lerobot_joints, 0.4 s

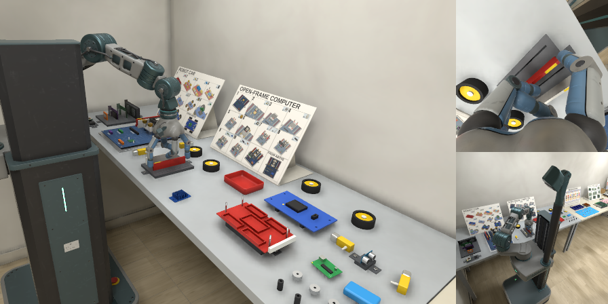R joints 32 114 56 63 0 60 -146, -219 -370 44, -1 0 -100, 100 0 -1, 0, tips 0 10 143, 75 0 160, 0 -21 98, -76 0 160. Torso joints 589. Base. Camera -1248 165 558, 73 -57 -39, -60 -80 5
{"j1.pos": 31.9, "j2.pos": 114.1, "j3.pos": 56.3, "j4.pos": 63.5, "j5.pos": 0.2, "j6.pos": 59.9, "j7.pos": -146.4, "grip.pos": 0, "thumb_x.pos": 0.0, "thumb_y.pos": 10.2, "thumb_z.pos": 142.8, "index_x.pos": 75.3, "index_y.pos": 0.0, "index_z.pos": 159.9, "middle_x.pos": 0.0, "middle_y.pos": -21.2, "middle_z.pos": 98.1, "ring_x.pos": -75.8, "ring_y.pos": 0.0, "ring_z.pos": 160.2, "t1.pos": 589.0, "forward.pos": 0.0, "left.pos": 0.0, "turn_left.pos": 0.0}

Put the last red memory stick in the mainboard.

{"j1.pos": 32.0, "j2.pos": 114.1, "j3.pos": 55.7, "j4.pos": 63.5, "j5.pos": 0.2, "j6.pos": 60.4, "j7.pos": -146.4, "grip.pos": 0, "thumb_x.pos": 0.0, "thumb_y.pos": 9.6, "thumb_z.pos": 143.7, "index_x.pos": 53.9, "index_y.pos": 0.0, "index_z.pos": 161.2, "middle_x.pos": 0.0, "middle_y.pos": -23.9, "middle_z.pos": 98.8, "ring_x.pos": -54.4, "ring_y.pos": 0.0, "ring_z.pos": 161.5, "t1.pos": 589.0, "forward.pos": 0.2, "left.pos": 0.0, "turn_left.pos": 0.0}
